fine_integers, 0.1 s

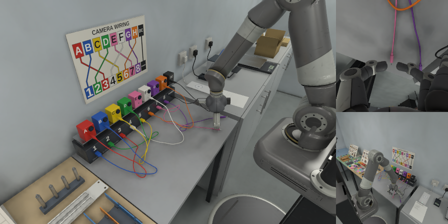R 419 10 897, -9 -11 -99, 63 -77 3, 21, tips 0 -23 158, 30 125 157, 0 21 160, -30 124 157. Base. Camera 1 725 1558, 59 -54 -60, -67 -75 1
41867,1016,89739,28840,10301,-1942,2089,0,-2344,15761,3034,12481,15681,0,2075,16012,-3034,12449,15709,0,0,0

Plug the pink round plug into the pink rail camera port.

41946,1088,89330,28997,9488,-1837,2111,0,-2370,15770,3034,12515,15712,0,2072,16020,-3034,12467,15693,5,0,-2
